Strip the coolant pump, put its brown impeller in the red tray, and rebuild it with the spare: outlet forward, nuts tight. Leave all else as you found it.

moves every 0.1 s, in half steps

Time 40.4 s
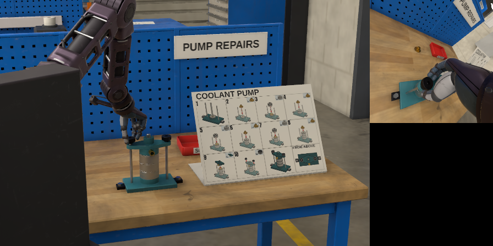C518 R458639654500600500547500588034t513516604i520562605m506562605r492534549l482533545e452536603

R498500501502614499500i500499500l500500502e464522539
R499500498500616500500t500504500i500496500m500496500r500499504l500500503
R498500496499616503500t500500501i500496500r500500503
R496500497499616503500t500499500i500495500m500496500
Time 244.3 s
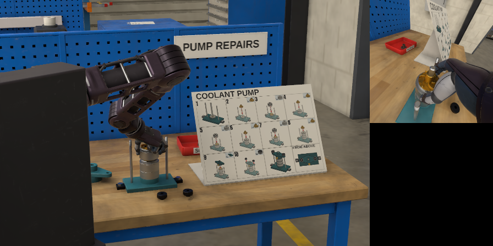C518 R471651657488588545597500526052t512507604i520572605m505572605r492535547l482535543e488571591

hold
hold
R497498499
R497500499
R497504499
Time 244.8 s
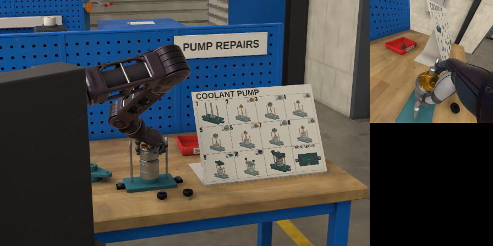C518 R471651657488588545597500526052t512507604i520572605m505572605r492535547l482535543e488571591

R497504499498500501500
R497502499
R499500498
R499500498
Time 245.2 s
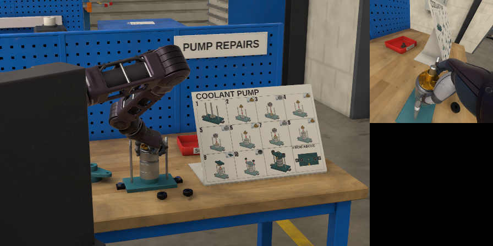C518 R471652657487589545597501526052t512507604i520572605m505572605r492535547l482535543e488572592

hold
hold
R497504499
R497508499
R497508499
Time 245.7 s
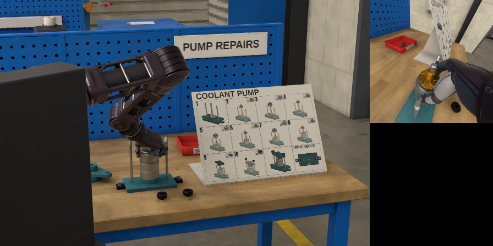C518 R471653657487589545597501526052t512507604i520572605m505572605r492535547l482535543e488572593

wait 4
R499500498t501513499i499493500m501493499
Rt499500500i500499500m500499500
Rt500498500i500502500m500502500
R497500499t500497500i500504500m499504500
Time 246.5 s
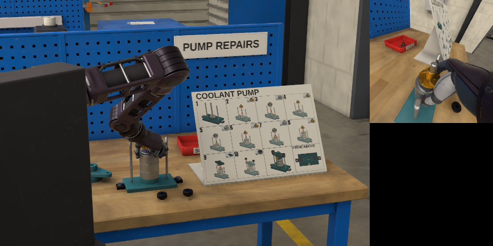C518 R471654657487589545597501526057t512504604i520573605m505573606r492535547l482535543e488572593

Rt500495500i500506500m500506500r500500501l500500501
Rt500496500i500504500m500504500r500499505l500498504
Rt501499500i500501500m500501500r500499504l500499503
Ri500499500m500499500l501498504
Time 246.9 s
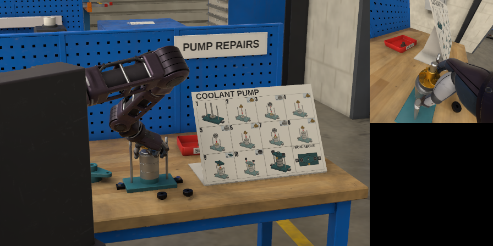C518 R471654657487589545597501526064t512501604i520578605m505577606r492534551l482534546e488572593

R498492496t501497500i500503500m500503500r500500502l501499503
R500482491t500497500
R504464482r500500502
R506444472r500500502l500500501
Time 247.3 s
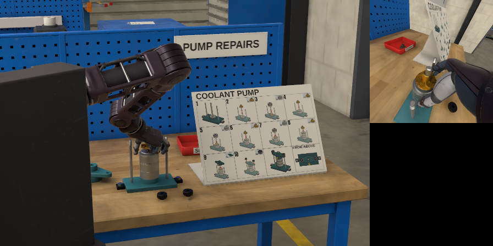C518 R472649655487589545597501526070t513498604i520581606m505580606r492534553l482533549e489570590

R508430464l500500501
R510422459r500500502
R508432464
R505452475
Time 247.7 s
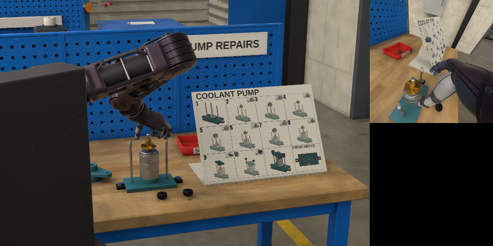C518 R474635648487588545597501526070t513498604i520581606m505580606r492534555l482533550e492562578

R501472488
R499488494
R499496498
R497498499
hold
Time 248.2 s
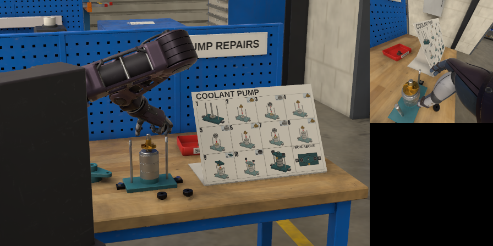C518 R474632646487589545597501526070t513498604i520581606m505580606r492534555l482533550e492559574

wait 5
R496500502
hold
hold
hold
hold
Rt500499500i499501500m500495499
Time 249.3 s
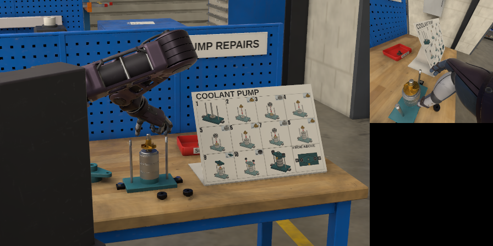C518 R474632646487589545597501526070t513498604i520581606m505580606r492534555l482533550e492560574

Rt500496500i497504500m499480493
Rt500494499i494507499m499462477
Rt500493499i494506498m500464464
Ri498504499m499478469
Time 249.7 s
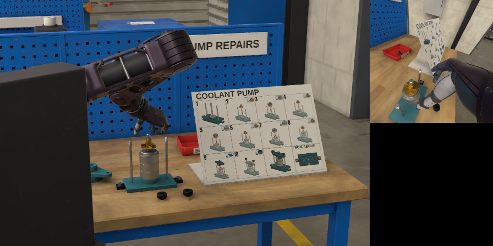C518 R474632646487589545597501526060t512492604i516586605m505544584r492534555l482533550e492560574

Ri498503499m500492483
Ri498503499
Rm501500495
R497500499t500509501i498495501
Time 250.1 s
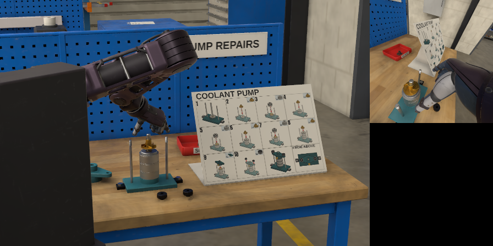C518 R474632646487589545597501526060t512490603i513589604m505536566r492534555l482533550e492560574

R496502502502500499500t500516501i499488501
R496504505i500489501m500500499
R495506507504500500500t500511500i500488500
R495506507t500513500i500488500
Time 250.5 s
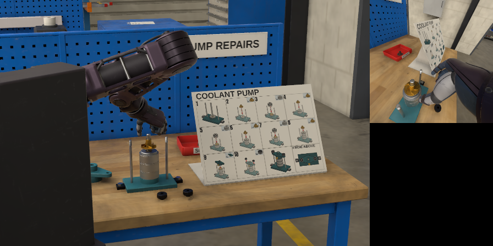C518 R474633647487588546597500526038t513506604i512576605m505537563r492534555l482533550e492561575

R495508507504500500500t500512500i500488500
R494510510t500505500i500489500
R491516521t500501500i500495500
R487522532502500499500t500501500i500497500
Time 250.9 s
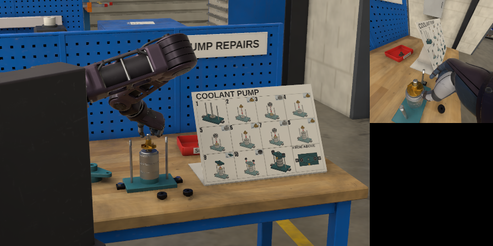C518 R473635650487587548597500526022t512515605i512562605m505537563r492534555l482533550e492563578

R486526537t500503500
R487526532i501495499m500500499
R491522521t500504500i500495500m500500499
R493518513t500505500m499500500
